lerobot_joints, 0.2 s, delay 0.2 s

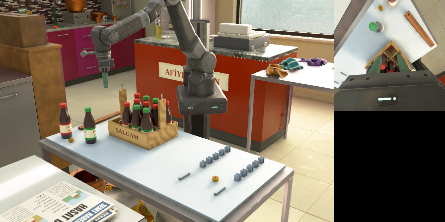R joints 50 41 67 0 73 32, 376 -483 275, 0 1 -100, -99 -13 0, 43. Torso joints 499. Base. Camera 1999 -256 724, -94 3 -34, 4 100 -2
{"j1.pos": 50.3, "j2.pos": 41.2, "j3.pos": 66.5, "j4.pos": 0.1, "j5.pos": 72.7, "j6.pos": 31.9, "grip.pos": 40, "t1.pos": 499.3, "forward.pos": 0.0, "left.pos": 0.0, "turn_left.pos": 0.0}

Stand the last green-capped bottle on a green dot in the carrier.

{"j1.pos": 50.5, "j2.pos": 53.3, "j3.pos": 49.2, "j4.pos": 0.0, "j5.pos": 77.4, "j6.pos": 35.5, "grip.pos": 40, "t1.pos": 499.3, "forward.pos": 0.1, "left.pos": 0.1, "turn_left.pos": 0.0}
